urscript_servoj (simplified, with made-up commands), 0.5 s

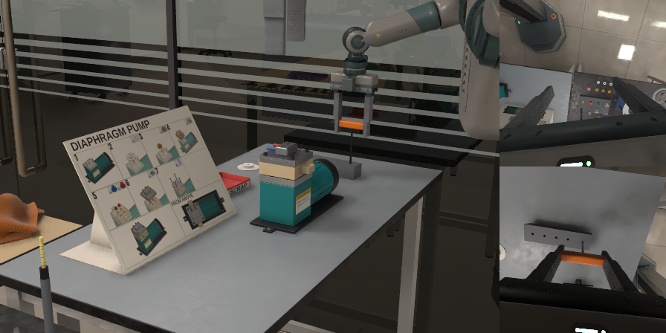R joints 97 94 -116 106 -96 72 122, 390 -631 142, 0 0 -100, -94 33 0, 79. L joints 8 121 13 117 127 -93 30, 377 459 533, 0 0 -100, 0 100 0, 128. Torso joints 809. Base. Camera 205 1347 640, 23 -93 -30, -97 -24 0
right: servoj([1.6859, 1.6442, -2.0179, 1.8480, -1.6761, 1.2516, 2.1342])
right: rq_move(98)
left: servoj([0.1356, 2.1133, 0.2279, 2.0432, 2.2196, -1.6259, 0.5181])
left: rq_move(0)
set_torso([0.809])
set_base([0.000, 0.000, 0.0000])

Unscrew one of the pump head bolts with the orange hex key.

right: servoj([1.7129, 1.5747, -1.8874, 2.1166, -1.6651, 1.4181, 2.2733])
right: rq_move(117)
left: servoj([0.1345, 2.1135, 0.2282, 2.0429, 2.2196, -1.6253, 0.5179])
set_base([0.000, 0.000, -0.0001])
